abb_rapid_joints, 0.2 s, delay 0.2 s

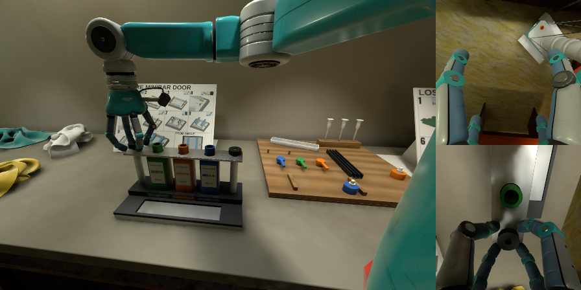R joints 74 39 -65 72 81 -90 -40, 555 -200 951, 0 0 -100, 8 100 0, 36, tips 0 -25 123, 24 0 123, 0 25 123, -25 0 123. L joints 88 78 -45 115 -61 113 -25, 347 300 1221, 0 0 -100, 0 -100 0, 126, tips 0 73 123, 73 0 123, 0 -73 123, -73 0 123. Torso joints 483. Base. Head -46 23. Camera 141 -66 1113, 64 -66 -39, -72 -70 0
T_ROB_R: MoveAbsJ [74.0,39.2,-65.0,72.1,81.2,-89.9,-39.7], vmax, fine, tool0;
T_ROB_R: g_MoveTo 35.7;
T_ROB_R: Set_thumb [0.0,-24.6,123.3];
T_ROB_R: Set_index [24.5,0.0,122.9];
T_ROB_R: Set_middle [0.0,24.5,123.3];
T_ROB_R: Set_ring [-24.5,0.0,123.3];
T_ROB_L: MoveAbsJ [87.6,78.1,-44.5,114.9,-61.2,113.5,-24.8], vmax, fine, tool0;
T_ROB_L: g_MoveTo 126.1;
T_ROB_L: Set_thumb [0.0,72.7,123.1];
T_ROB_L: Set_index [72.8,0.0,123.1];
T_ROB_L: Set_middle [0.0,-72.8,123.1];
T_ROB_L: Set_ring [-72.8,0.0,123.1];
Set_torso [483.5];
Set_base [0.0,0.0,0.0];
Set_head [-45.7,23.1];

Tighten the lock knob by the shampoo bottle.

T_ROB_R: MoveAbsJ [74.8,39.4,-66.7,71.8,82.5,-88.8,-92.8], vmax, fine, tool0;
T_ROB_R: g_MoveTo 35.3;
T_ROB_R: Set_thumb [0.0,-25.0,122.6];
T_ROB_R: Set_index [24.6,0.0,122.8];
T_ROB_R: Set_middle [0.0,23.9,122.6];
T_ROB_R: Set_ring [-24.4,0.0,123.4];
T_ROB_L: MoveAbsJ [87.4,78.2,-44.6,115.0,-61.3,113.3,-24.8], vmax, fine, tool0;
Set_torso [484.8];
Set_base [0.0,-0.1,0.0];
Set_head [-45.5,23.1];
